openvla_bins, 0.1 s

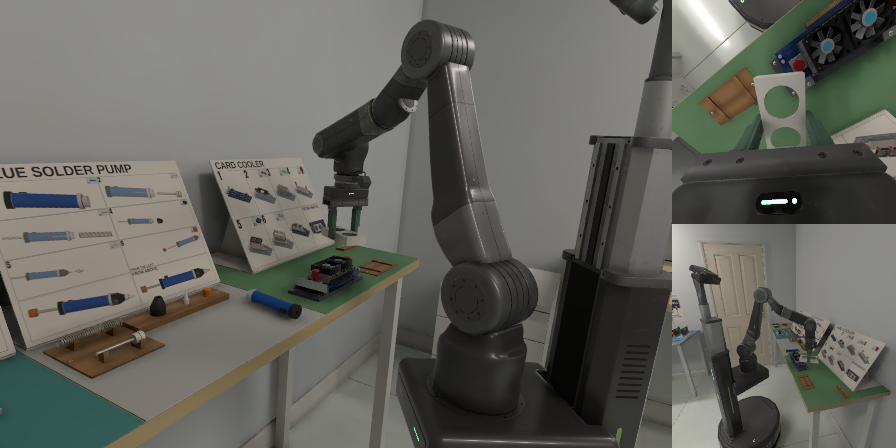R 18 23 1187, -8 98 20, -84 4 -53, 57. Base. Camera 360, 8 -98 -20

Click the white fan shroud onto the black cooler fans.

126 130 119 131 92 121 110 128 128 128
